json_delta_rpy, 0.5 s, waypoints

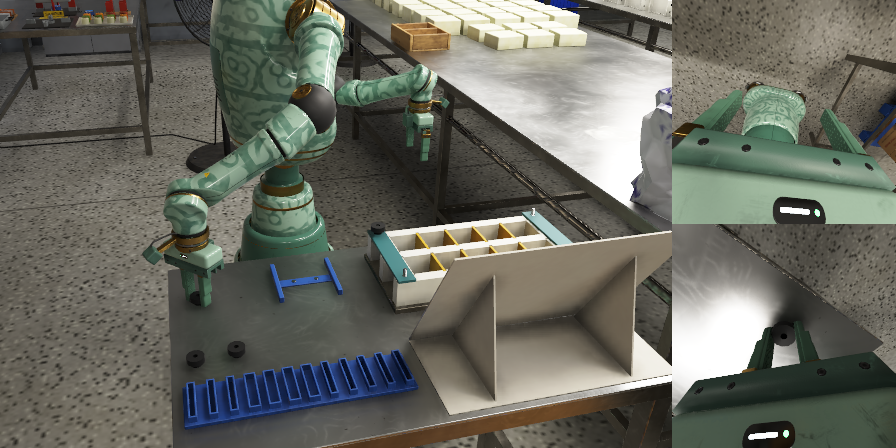R -269 -587 816, 0 0 -100, -70 71 0, 29. L 411 13 836, 0 0 -100, 0 -100 0, 110. Base. Camera -263 -1676 1545, 22 86 -47, 97 -24 1

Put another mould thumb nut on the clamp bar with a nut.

{"right": {"position": {"x": 0.5, "y": -0.4, "z": 70.9}, "rotation": {"roll": -0.1, "pitch": 0.0, "yaw": 0.0}, "grip": 0.00}, "left": {"position": {"x": 0.0, "y": 0.1, "z": 0.1}}, "base": {"forward": -0.1, "left": 0.0, "turn_left": 0.0}}
